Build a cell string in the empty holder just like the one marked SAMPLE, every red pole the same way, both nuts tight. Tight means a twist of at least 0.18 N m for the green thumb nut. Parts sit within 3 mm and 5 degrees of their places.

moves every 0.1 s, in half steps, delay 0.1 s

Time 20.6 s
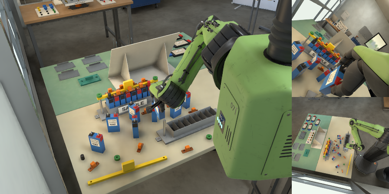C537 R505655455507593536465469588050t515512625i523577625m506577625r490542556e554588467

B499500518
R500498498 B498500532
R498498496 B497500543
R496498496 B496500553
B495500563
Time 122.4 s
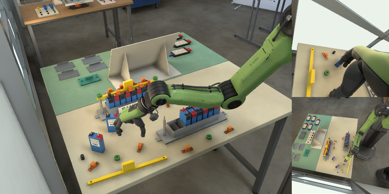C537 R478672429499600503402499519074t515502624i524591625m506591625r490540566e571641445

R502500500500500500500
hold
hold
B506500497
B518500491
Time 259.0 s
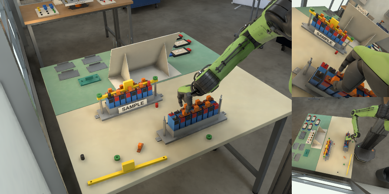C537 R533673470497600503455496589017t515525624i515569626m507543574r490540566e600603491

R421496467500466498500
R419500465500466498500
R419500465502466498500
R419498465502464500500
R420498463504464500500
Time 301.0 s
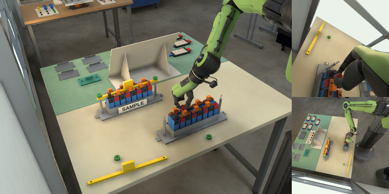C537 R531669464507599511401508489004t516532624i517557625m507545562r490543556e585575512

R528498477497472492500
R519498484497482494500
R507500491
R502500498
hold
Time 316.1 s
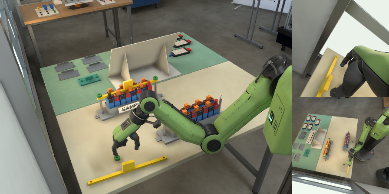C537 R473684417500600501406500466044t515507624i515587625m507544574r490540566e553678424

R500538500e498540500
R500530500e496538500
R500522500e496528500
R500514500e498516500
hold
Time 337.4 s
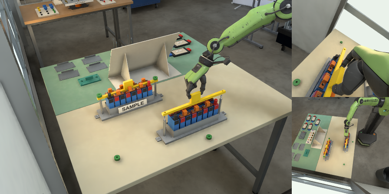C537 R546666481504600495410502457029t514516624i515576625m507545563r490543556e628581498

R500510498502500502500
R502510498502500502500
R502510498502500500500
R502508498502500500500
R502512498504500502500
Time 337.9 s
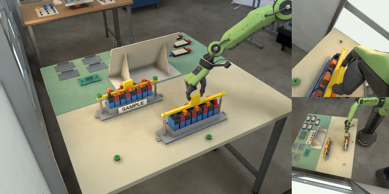C537 R546669481503600497409501458029t514517624i515576625m507545563r490543556e627582498

R502516498
R502516500502500500500
R502510500502500500500t502516497
R504510500502500502500
R504512498502500502500
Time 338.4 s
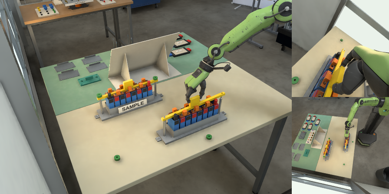C537 R546671480502600500409502458028t514518624i515578626m507545563r490543556e626583496

R504514500502500502500
R504514500502500502500
R498500500500500500500
hold
Ri503480496
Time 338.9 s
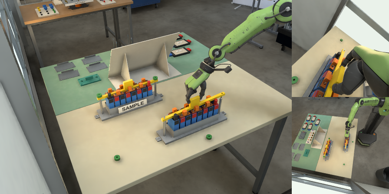C537 R546672480501600502409501458028t515518624i515577626m507545563r490543556e626583496

hold
hold
hold
hold
R506504501501500506500
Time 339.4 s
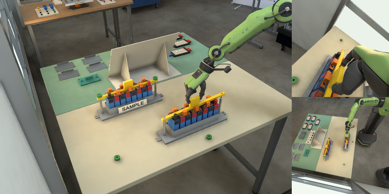C537 R546672480501600501409501458029t515517624i516577626m507545563r490543556e626583496

R510506501501498516500
R512510499501498514500
R510512499503500508500
R506514501
R506516501504500502500
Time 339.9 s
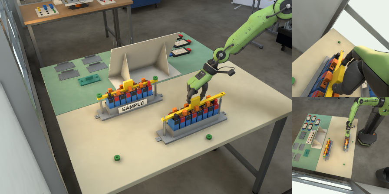C537 R546673480492600503410494457028t515518624i516578626m507545563r490543556e628582499

R498500500500500500500
R498498500498500498500
hold
R502496500
hold
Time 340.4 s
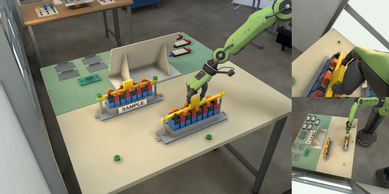C537 R546673480492600503410494457029t515517624i516577626m507545563r490543556e628582499

hold
R498474504492500497500
R497454508487500493500
R499464506489500495500
hold
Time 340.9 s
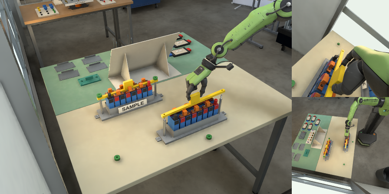C537 R546667481495600497410494457029t515517624i516577626m507545563r490543556e629581501

R500498498
hold
hold
hold
hold
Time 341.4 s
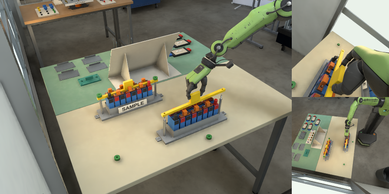C537 R546667481495600496410494458029t515517624i516577626m507545563r490543556e630581501

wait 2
R504500500500500504500
R508500501499500510500
R510502501499500510500
R506506499503500506500
R502510498504500502500
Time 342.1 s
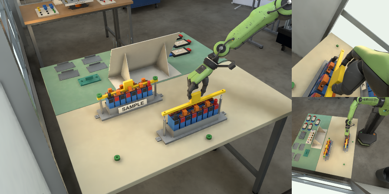C537 R547667481490599496410489457029t515517624i516576626m507545563r490543556e632581504

R502512496504500502500
R502510496504500502500
R502510498504500502500
R502508498504500502500
R502510496504502502500
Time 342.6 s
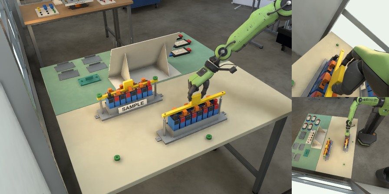C537 R547670480488599499410489457029t515517624i516576626m507545563r490543556e631581503

R502512498504502502500
R502516498504500502500
R502520498504500500500t503518497i501482497
R496500502498500498500
hold
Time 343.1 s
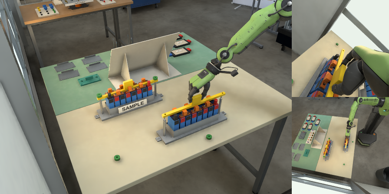C537 R547672480486599503410489457029t515516624i516576625m507545563r490543556e630582502

hold
hold
hold
hold
hold
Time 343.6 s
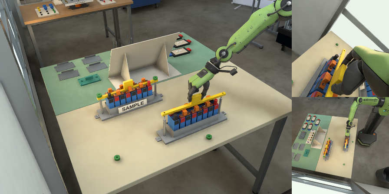C537 R547671480487599501410488457029t516516624i515576626m507545563r490543556e630581503

R500492500498500498500
R500484502496500498500t500518497
R500488502496500498500
hold
hold
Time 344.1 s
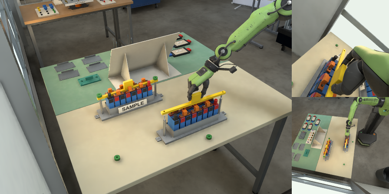C537 R547669480488599499410488457029t516516624i515576626m507545563r490543556e631581504

hold
hold
R504498498502498504500
R506500495503496506500
R504500498503498506500
hold
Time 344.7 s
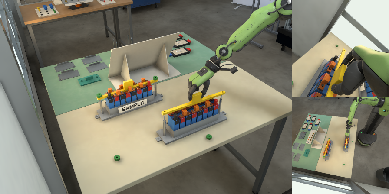C537 R547669480486599500411487456029t516516624i515576626m507545563r490543556e632581504

R500498498500500500500
hold
hold
R502500500
R502504500502500502500
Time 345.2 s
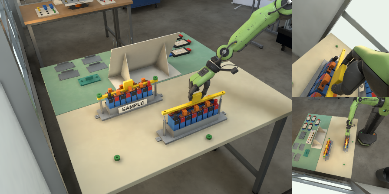C537 R547669480485599500411486456029t516516624i515576626m507545563r490543556e632581505

R502508498504502502500
R502512496504502502500
R500510496504502502500
R502510498504500502500
R502510498506500503500
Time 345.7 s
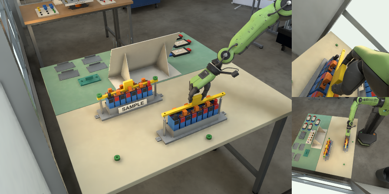C537 R547672479483599503411486456029t515516624i515576626m507545563r490543556e631581504

R502510498
R504512498504502502500
R502512498504502504500t500517497i502481496
R504512500504500504500
R500500502498500500500
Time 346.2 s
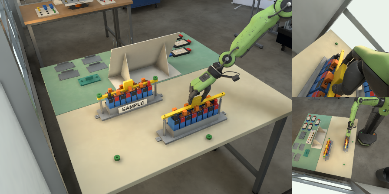C537 R547674479481598508411486457029t514517624i515577626m507545563r490543556e629582501

hold
hold
R502500500500498500500
hold
hold
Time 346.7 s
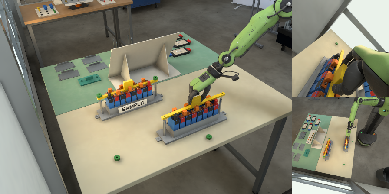C537 R547674479482598508411487456029t514517624i515577626m507545563r490543556e629582501

hold
R504500502500500504500
R506504501503504510500
R508508501505506512500
R508510499507504507500
R506514499506500503500
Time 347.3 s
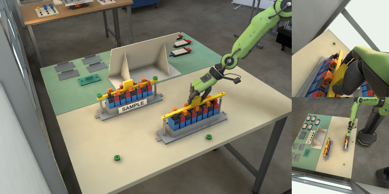C537 R547674479476597511411483459029t513518624i515578626m507545563r490543556e630582502

R506518499504500504500t503516497
R506520499504500504500
R498502502500500498500e500496500
hold
hold
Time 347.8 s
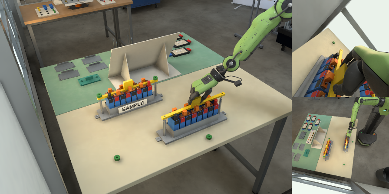C537 R547675479475596514411483459029t513517623i515577625m507545563r490543556e628582499

Rt502518498i501482497
hold
hold
R498488502494498499500
R496478504488498495500
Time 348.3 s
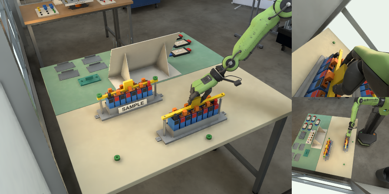C537 R547675479476596513411483458029t513516624i515577626m507545563r490543556e629581500

R497466506485498493500
R499464506483496493500
R499476506
R500492502t501519496
hold
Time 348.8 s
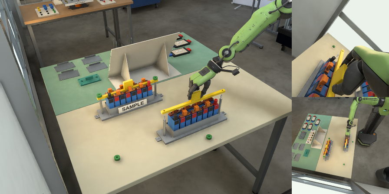C537 R547668480480598502411483458029t514516624i514576626m507545563r490543556e632580505

hold
R500488500494500497500t500518497
R500480502489500493500
R500486502491500495500
hold
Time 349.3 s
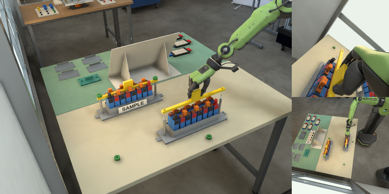C537 R547666480483599497410483459029t513516624i514576626m507545563r490543556e633580506

hold
hold
R500502500
R500512500e500514500
R500522500e500526500
R500522498e500524500
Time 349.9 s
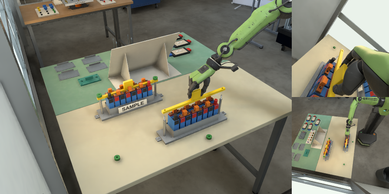C537 R547667480483599497410484459029t512516624i514576626m507545563r490543556e633581506

hold
hold
hold
hold
hold
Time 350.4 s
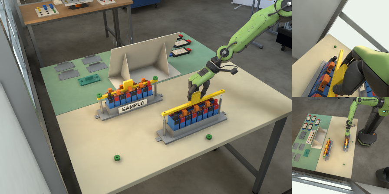C537 R547670480483599497410483459029t512516624i514576626m507545563r490543556e633584506

R500502502498502498500
R502500502496504498500
R502500500
hold
hold
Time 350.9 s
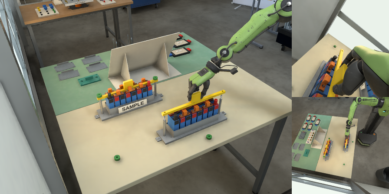C537 R547670480484599495409483461029t512516624i514576626m507545563r490543556e633584507

R500500498
R502500498
R502500498
Rt500519496i503482496
hold
hold
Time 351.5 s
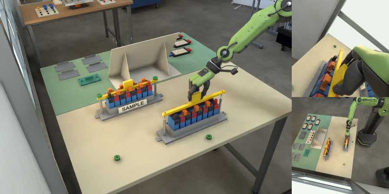C537 R547670480484599495409483461029t511516624i515576626m507545563r490543556e633584507

R498496500498500500500t502518497
R496492502
hold
hold
hold
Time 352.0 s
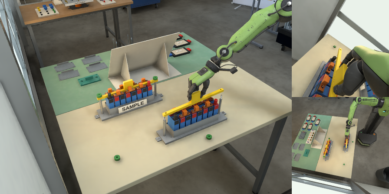C537 R547669480484599494409483461029t510516624i516576625m507545563r490543556e633584507

R500508498498508498500t504518497i501483497
R500514498496514498500
R500512498
R498502500500504500500
R500500500
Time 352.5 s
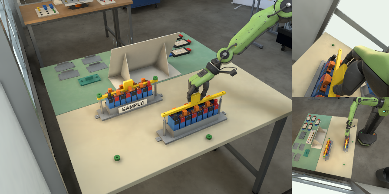C537 R546671480485599494407483467029t512516624i516576626m507545563r490543556e633584506

hold
hold
hold
R502496500500498502500
R502494502500496504500t504519497
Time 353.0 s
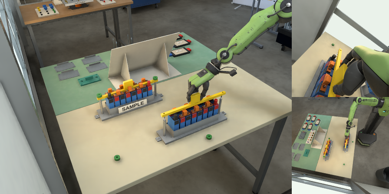C537 R546671480485599494407483467029t512516624i516576626m507545563r490543556e632584506

R502492502500496504500
R502494502500496504500
R502496500
hold
R500498498
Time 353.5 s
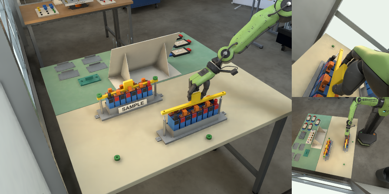C537 R547670481482598494408481465029t514516624i516576626m507545563r490543556e634585508

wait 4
R500498500500498498500
hold
R500498498502498498500
R500498498502498500500
R500496500502498500500
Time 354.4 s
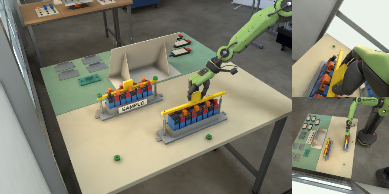C537 R547670481484598494409483463029t514516624i516576626m507545563r490543556e634584507

R500496500500498498500t501519497
R500496500500498498500
hold
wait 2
R500500500
R500502500
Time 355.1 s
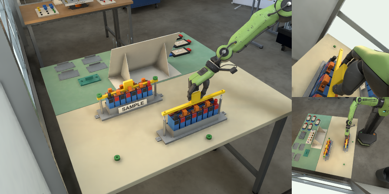C537 R547670481485599494409484462029t513516624i516576626m507545563r490543556e633584507

R500504498
R500504498
R500504500
R500506500e500508500
R500508500e500512500
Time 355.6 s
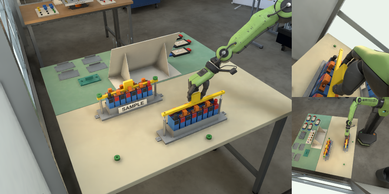C537 R547671481485599494409484462029t513516624i516576626m507545563r490543556e633585507

R500508500e500510500
R500508500e500508500
R502508498e500510500
R500508498e500510500
R500510500e500510498
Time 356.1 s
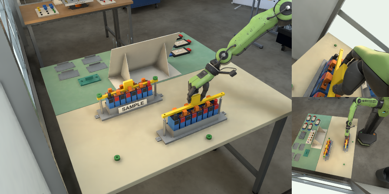C537 R547673481485599494409483462029t513516624i516576626m507545563r490543556e633588507

R500510500e500510500
R500508500e500510500
R500508500e500508500
R500508500e500508500
R502506498e500508500
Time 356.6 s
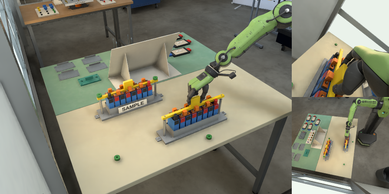C537 R546676481485599494409484462029t513516624i516576626m507545563r490543556e633590507

R500506498e500506500
R500504500
R500504500
hold
R502502498
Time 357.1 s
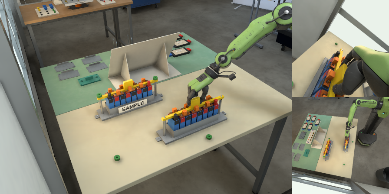C537 R546678481485599494409484462029t513516624i516576626m507545563r490543556e633592507

hold
R500500500
hold
hold
hold
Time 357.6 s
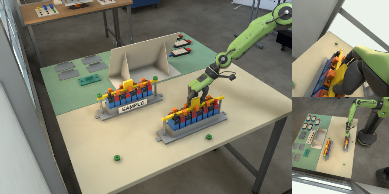C537 R547678481485599494409484462030t513516624i516577626m507545563r490543556e633592507

Rt501511499i501490499
Rt500501500i500499500
Rt500499500i500501500
Rt500498500i500502500
Rt500497500i500503500
Rt501493500i500506500m500499502r500499502
Rt502493500i500507500m500499506r500499505
Rr500498507
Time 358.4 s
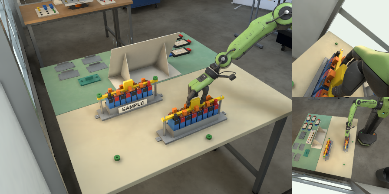C537 R547678481485599494409484462039t513510625i516583626m507544564r490542557e633592507

Rm500500506r500498506
Rm500500505r500499505
R500498500i499500500m500500504
R500492500498498502500
R500478500494494503500t500501500m500500501r500500501
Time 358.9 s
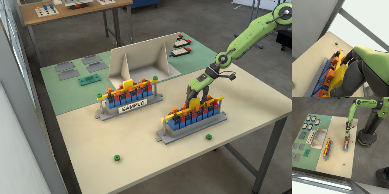C537 R547677481485599494409483462044t515507624i515586626m507544573r490540565e633592507

R500462500490492501500
R500460502490492501500
hold
R502494500
hold
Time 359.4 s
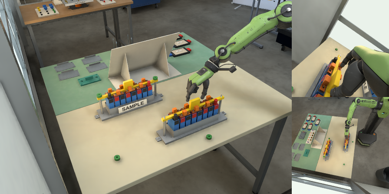C537 R547671481484598487411480458043t515507624i515586626m507544574r490540566e637592510

hold
R500498500
R500488500e500486498
R500476500e500474500
R502464500e500464500
R502454500e502458502
